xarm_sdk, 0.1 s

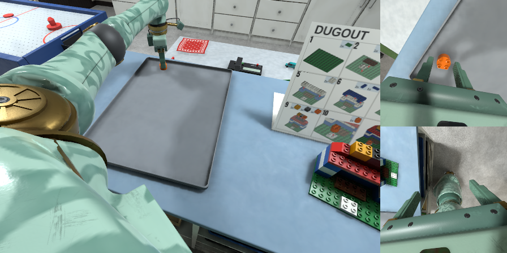R 339 -323 296, 0 0 -100, -63 -78 0, 110. L 544 651 36, 1 0 -100, -52 -85 0, 45. Base. Head 50 51. Camera 191 58 444, 41 48 -78, 76 -65 0
right.set_servo_cartesian([339.3, -322.6, 295.9, -180.0, 0.0, -39.0])
right.set_gripper_position(850)
left.set_servo_cartesian([543.9, 651.5, 36.2, -179.9, -0.3, -31.6])
left.set_gripper_position(351)
base.move(0.0, 0.0, 0.0)
head.move(49.6, 51.1)

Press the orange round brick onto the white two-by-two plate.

right.set_servo_cartesian([339.3, -322.8, 295.8, -180.0, 0.0, -39.1])
left.set_servo_cartesian([543.6, 652.2, 27.6, -179.9, -0.3, -31.5])
base.move(0.0, 0.1, 0.0)
